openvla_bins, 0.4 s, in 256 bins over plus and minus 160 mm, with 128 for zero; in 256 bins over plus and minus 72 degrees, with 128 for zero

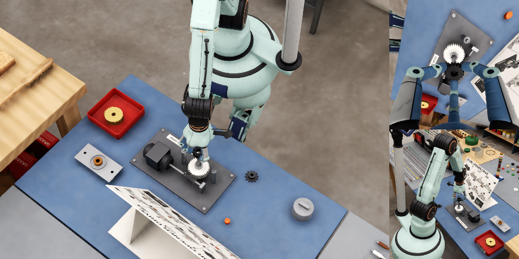R 13 68 1819, 1 55 83, -60 67 -44, 34, tips 0 -25 146, 22 12 146, -22 12 146. Base. Camera 1711, 0 -55 -84

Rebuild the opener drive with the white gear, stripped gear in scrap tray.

128 130 131 128 128 128 34 128 128 128 128 128 128 128 128 128 128 128 128
